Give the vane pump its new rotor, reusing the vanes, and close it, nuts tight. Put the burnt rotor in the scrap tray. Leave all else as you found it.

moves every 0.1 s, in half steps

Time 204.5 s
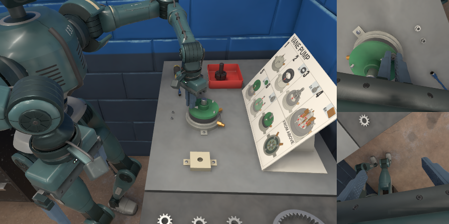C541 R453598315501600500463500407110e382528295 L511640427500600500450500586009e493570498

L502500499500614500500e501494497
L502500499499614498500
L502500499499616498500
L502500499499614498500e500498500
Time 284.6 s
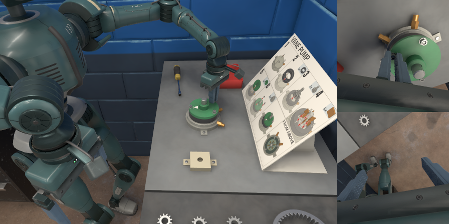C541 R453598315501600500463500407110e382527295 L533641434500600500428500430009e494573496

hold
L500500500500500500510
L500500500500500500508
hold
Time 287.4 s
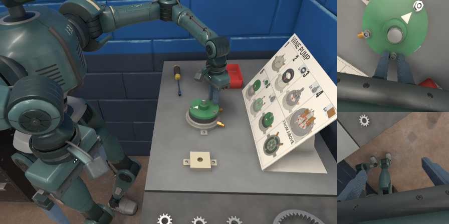C541 R453598315501600500463500407110e382528295 L533641434500600500446500584017e494572496

L500500500501386502500e503494497
L500500500500394500483
L500500500500434500500
hold
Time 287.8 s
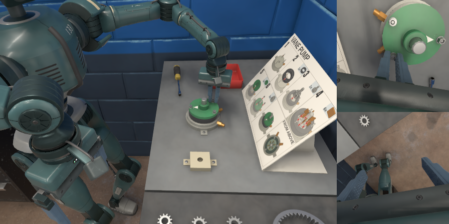C541 R453598315501600500463500407110e382528295 L533641434500600500404500528010e494571496

hold
L502500499500508500500
L502500499499548498500
L502502499499592498500
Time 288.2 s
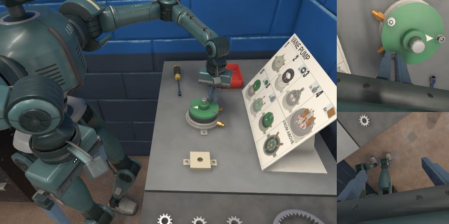C541 R453598316501600500463500407110e382528295 L533641434500600500409500542009e494572496

L500502500499610498500e502496499
L502500499499614498500
L502502499499614498500
L502502499499614498500
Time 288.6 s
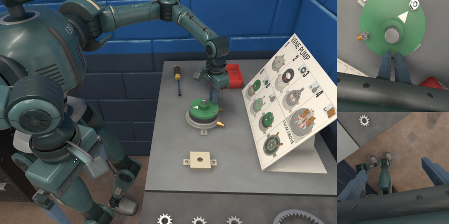C541 R453598316501600500463500407110e382528295 L533641434500600500472500596009e494572496

L502502499499614498500e502496499
L502502499499614498500
L502502499499614498500
L502500499501616497500
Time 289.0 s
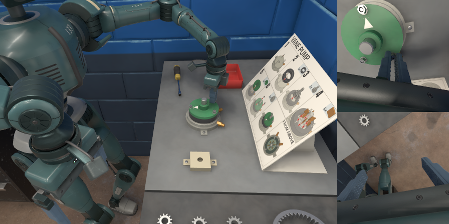C541 R453598316501600500463500407110e382528295 L533641434500600500555500583009e494572496

L502500499501614497500e503496497
L502500499499614498500
L502502499499614498500
L502502499499614498500
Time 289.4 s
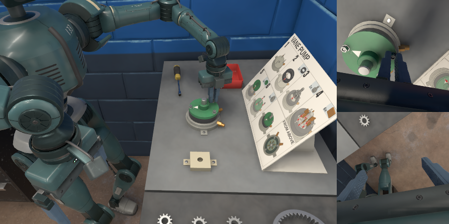C541 R453598316501600500463500407110e382528295 L533641434500600500599500511009e494572496

L502502499499616498500e499498503
L502502499499614498500
L502502499501614497500
L502500499501614497500
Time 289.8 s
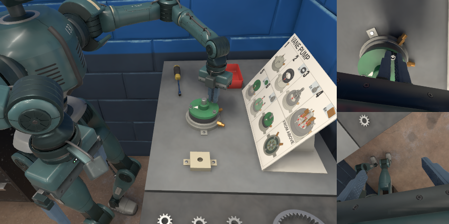C541 R453598316501600499463500407110e382527295 L533641434500600500572500431009e494572496

L502500499499614498500e502494499
L500500500499614498500
L500502500499614498500
L500502500499614498500
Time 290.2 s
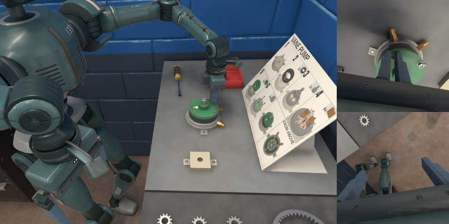C541 R453598315501600500463500407110e382528295 L533641434500600500494500400009e494572496

L500500500499614498500e499498503
L500500500500606500500
L500500500500566500500
hold
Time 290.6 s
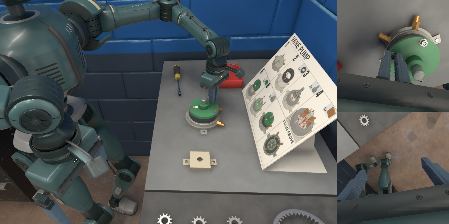C541 R453598315501600500463500407110e382527295 L533641434500600500430500429009e494572496

L500500500500504500500
hold
hold
L500500500500500500510
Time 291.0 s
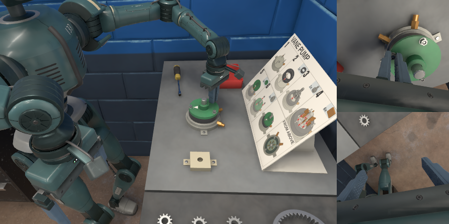C541 R453598315501600500463500407110e382527295 L533641434500600500429500430009e494572496

L500500500500500500508
hold
hold
L500500500500492500500
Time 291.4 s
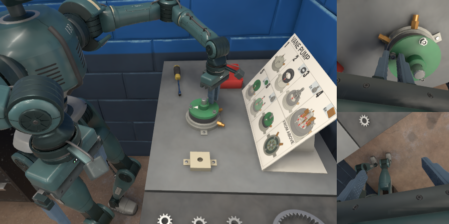C541 R453598315501600500463500407110e382527295 L533641434500600500429500430017e494572496

L500500500500452500500
L500500500500412500500e502496499
L500502500501394502500
L499500498499392503500
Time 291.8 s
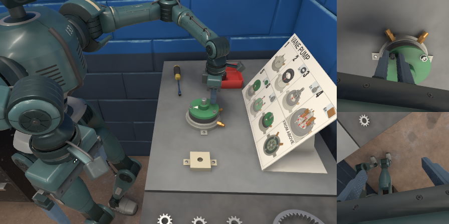C541 R453598315501600500463500407110e382528295 L533641434500600500487500401017e494572496

L500500500500390500500e500498500
L501500502500390500500
L502500499501390502500
L500500500501390502500e500498500
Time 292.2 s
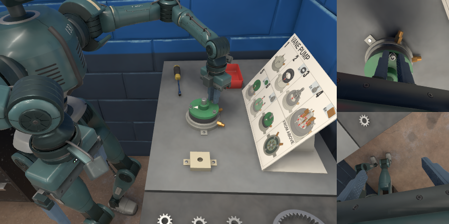C541 R453598316501600500463500407110e382528295 L533641434500600500565500424017e494572496

L499500498500390500500
L500500500500390500500
L500500500499392503500e499498503
L500500500499390503500
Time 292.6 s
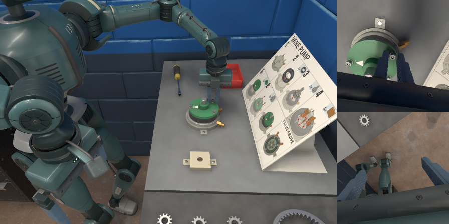C541 R453598315501600500463500407110e382527295 L533641434500600500600500497017e494572496

L500500500501390502500
L500500500501390502500e502496499
L500500500500390500500
L500498500500390500500
